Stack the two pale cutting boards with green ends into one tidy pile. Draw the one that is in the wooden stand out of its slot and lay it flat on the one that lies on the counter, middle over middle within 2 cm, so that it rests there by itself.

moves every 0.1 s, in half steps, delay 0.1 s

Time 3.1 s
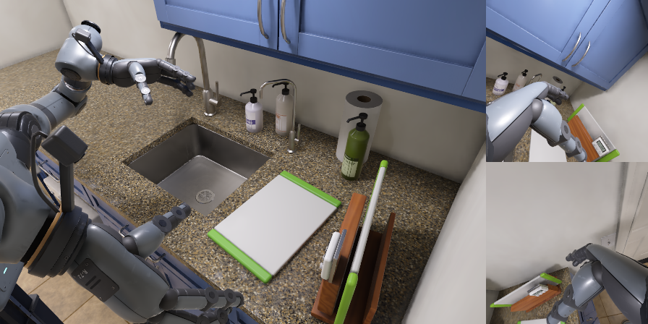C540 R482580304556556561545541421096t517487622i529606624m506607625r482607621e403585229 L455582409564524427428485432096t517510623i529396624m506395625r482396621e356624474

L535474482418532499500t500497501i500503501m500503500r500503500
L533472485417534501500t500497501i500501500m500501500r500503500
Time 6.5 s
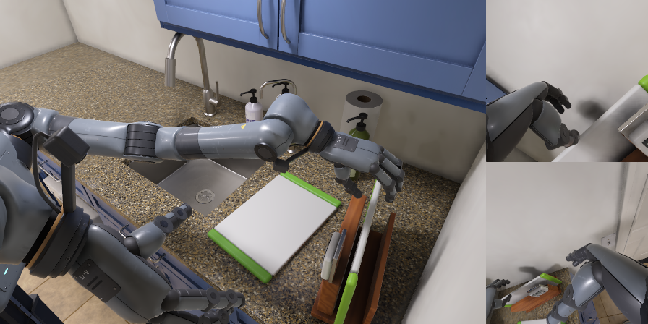C540 R482581304556556561545541421096t517487622i529606624m506607625r482607621e403586229 L555615359546588490424545547046t517484623i526423624m506422624r485422621e435613405

hold
hold
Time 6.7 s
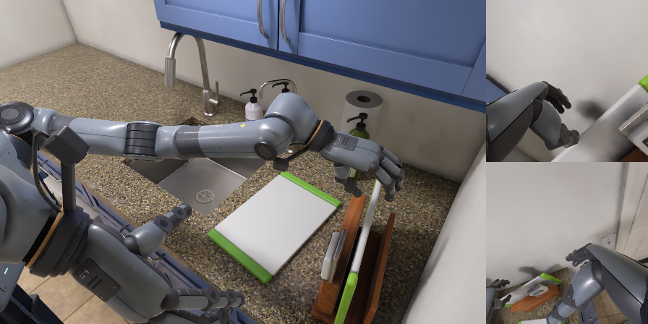C540 R482580304556556561545541421096t517487622i529606624m506607625r482607621e403586229 L555615360546588490424545547046t517484623i526423624m506422624r485422621e435613405

hold
L504516499503498503500t500499500r500503500
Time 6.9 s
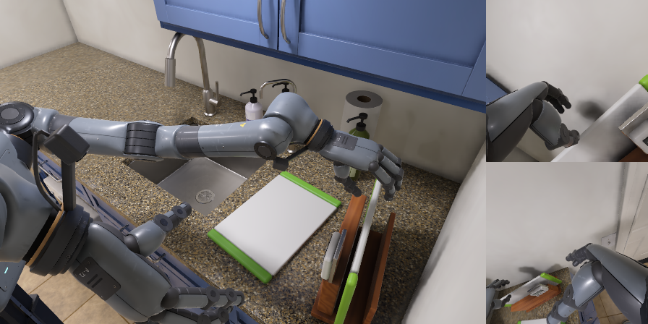C540 R482580304556556561545541421096t517487622i529606624m506607625r482607621e403586229 L555615360546588490424545547046t517484623i526423624m506422624r485422621e435613405

L508532500503496506500t500493500i500503500m500501500r501506500
L510542499503498506500t500498500i500502500r500502500
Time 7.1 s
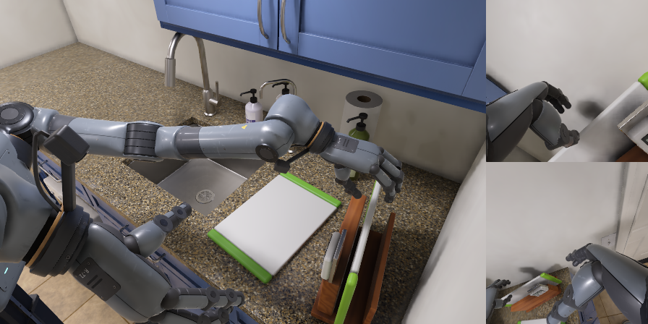C540 R482580304556556561545541421096t517487622i529606624m506607625r482607621e403586229 L555619360544589491422543546044t517482623i526423624m506422624r485424621e435612403

L509548497503498506500t500496500i500504500m500507500r500505500
L504548499t500497500i500504500m500504500r500505500
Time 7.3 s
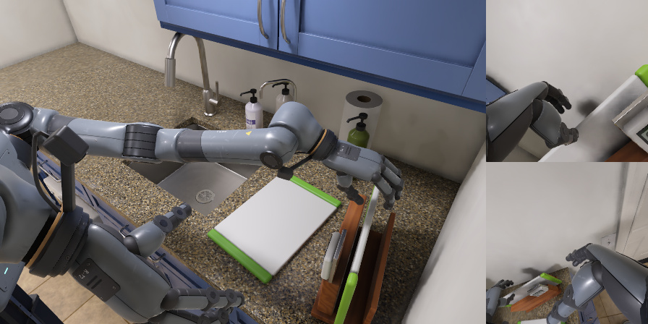C540 R482580304556556561545541421096t517487622i529606624m506607625r482607621e403586229 L556623360543590492422541546041t517480623i526425624m506423624r485426621e435612403

L501544501i500504500m500504500
L500538500t500497500i500504500m500504500r500505500
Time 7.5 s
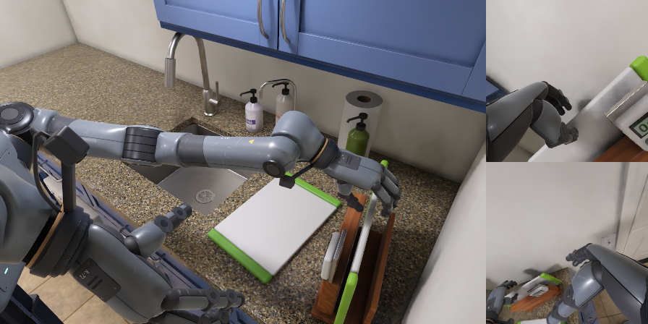C540 R482580304556556561545541421096t517487622i529606624m506607625r482607621e403586229 L557629360542590493421540546034t517478623i526428624m506427624r485430621e435614401

L500528500t500497500i500504500r500505500
L500514500i500504500m500504500r500505500
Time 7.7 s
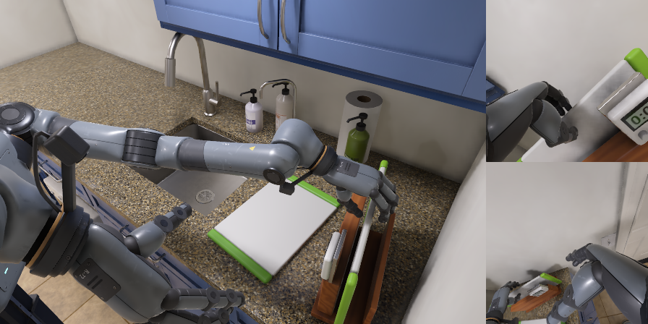C540 R482580304556556561545541421096t517487622i529606624m506607625r482607621e403586229 L557632360542590493421540546031t517477623i526430624m506429624r486432621e435615401

Lt500497500i500504500m500504500r500505500
Lt500497500i500504500m500504500r500505500
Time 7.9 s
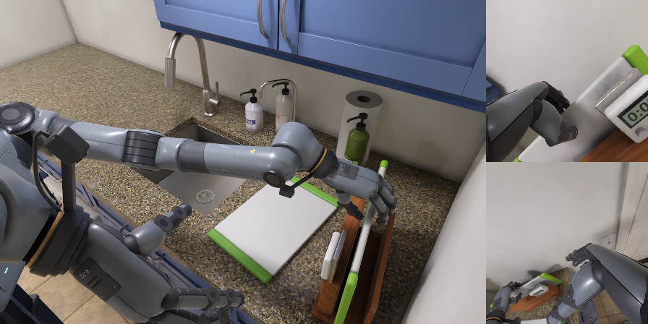C540 R482580304556556561545541421096t517487622i529606624m506607625r482607621e403586229 L557633360542590493421540546028t517475623i525432624m506431624r486435621e435616401

Lt500497500i500504500m500504500r500505500
Lt500497500i500504500m500504500r500505500
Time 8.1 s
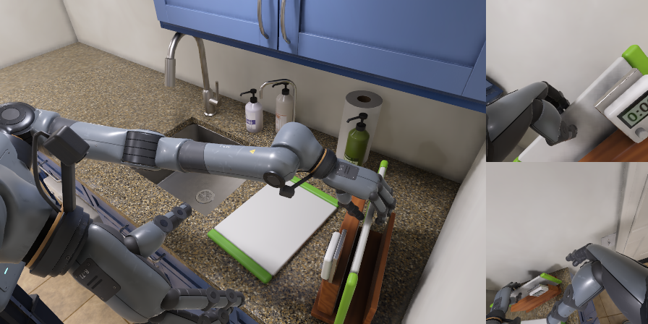C540 R482580304556556561545541421096t517487622i529606624m506607625r482607621e403586229 L557633360542590493421540546022t517473623i525435624m506435624r486439621e435616401

Lt500497500i500504500m500504500r500505500
Lt500496500i500504500m500504500r500505500
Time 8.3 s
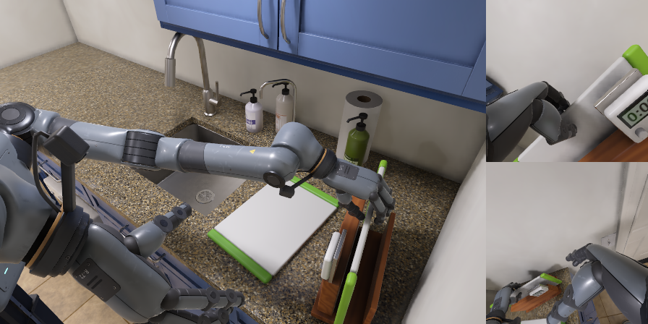C540 R482580304556556561545541421096t517487622i529606624m506607625r482607621e403586229 L557633360542590493421540546018t517472623i525438624m506437624r486442621e435616401

Lt500501500i500504500m500504500r500501500
Li500504500m500504500r500500499
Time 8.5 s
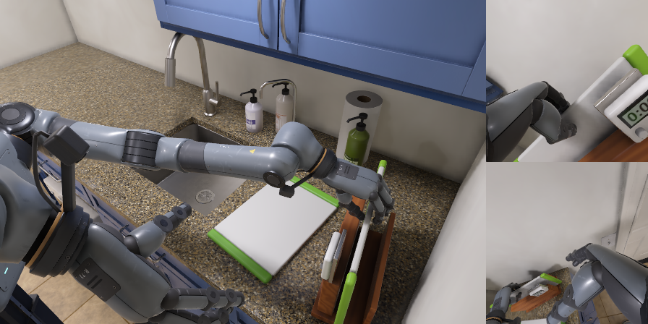C540 R482580304556556561545541421096t517487622i529606624m506607625r482607621e403586229 L557633360542590493421540546016t517472624i525440624m506440624r487443622e435616401

Li500504500m500504500
Li500504500m500504500
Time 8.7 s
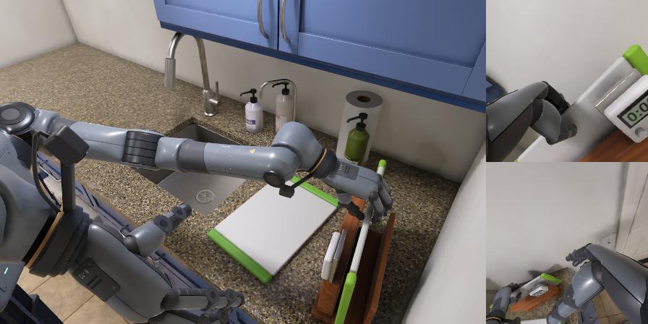C540 R482580304556556561545541421096t517487622i529606624m506607625r482607621e403586229 L557633360542590493421540546014t517473623i524443624m506442624r486442621e435616401

Li500504500m500504500
Li500505500m500505500
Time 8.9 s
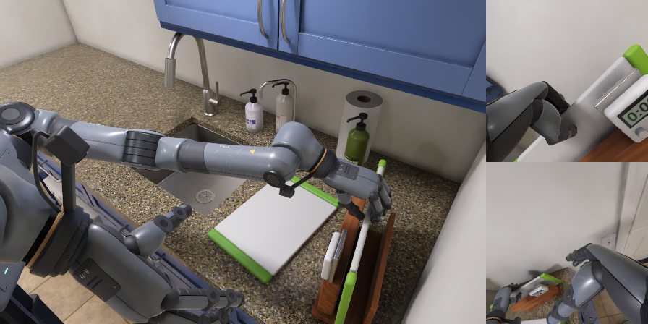C540 R482580304556556561545541421096t517487622i529606624m506607625r482607621e403586229 L557633360542590493421540546013t517473623i524445625m506444624r486442621e435616401

Li500501500m500505500
Lt501485496i500506497m500502498r500501500
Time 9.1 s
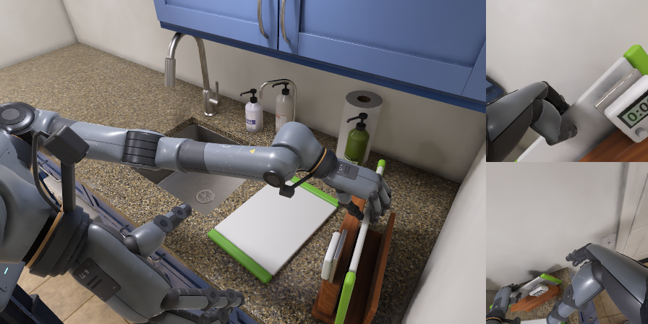C540 R482580304556556561545541421096t517487622i529606624m506607625r482607621e403586229 L557633360542590493421540546012t517474624i524446625m506447625r486442621e435616401

Lt503472491i499512494m500504497r500503499
Lt504464485i499517491m500507495r500504499
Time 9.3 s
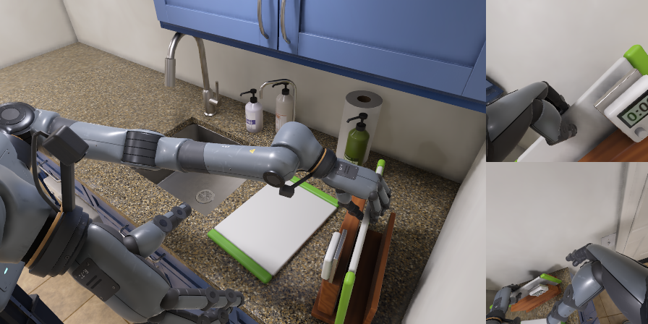C540 R482580304556556561545541421096t517487622i529606624m506607625r482607621e403586229 L557633360542591493421540546009t517470623i524446624m506445624r487443620e435616401

Lt504468487i499518491m500509495
Lt504468487i498520491m500511495r500504499
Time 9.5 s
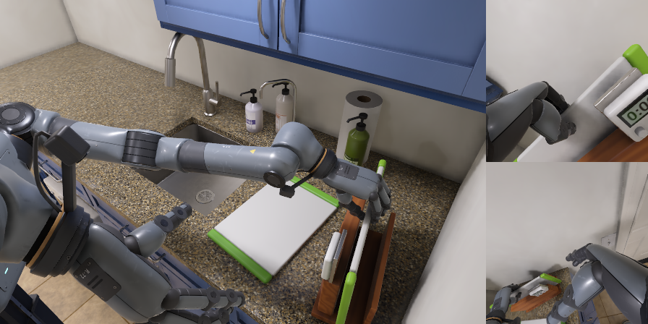C540 R482580304556556561545541421096t517487622i529606624m506607625r482607621e403586229 L557633360542591493421540546008t517469623i524446624m506445624r487443621e435616401

hold
Lr500504498
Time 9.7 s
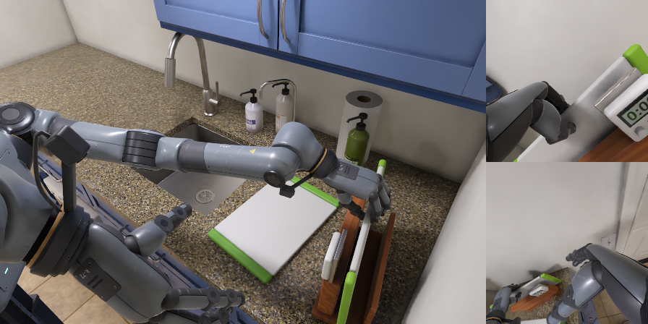C540 R482580304556556561545541421096t517487622i529606624m506607625r482607621e403586229 L557633360542591493421540546007t517469623i524446624m506445624r487444621e435616401

hold
L499488499
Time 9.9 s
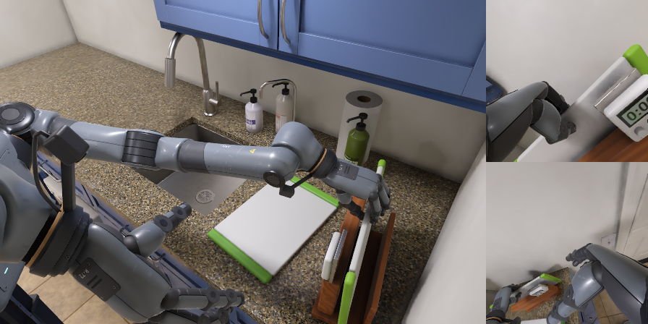C540 R482580304556556561545541421096t517487622i529606624m506607625r482607621e403586229 L557633360542591493421540546007t517470623i524446625m506446625r487444620e435616401

L496466496
L496436493
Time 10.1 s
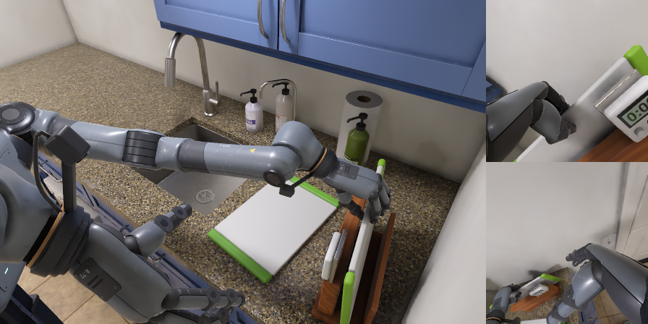C540 R482581304556556561545541421096t517487622i529606624m506607625r482607621e403586229 L557632360541591493421540546007t517470623i524447624m506446624r487445620e435616401

L492412489
L489400489t505467486r500502500
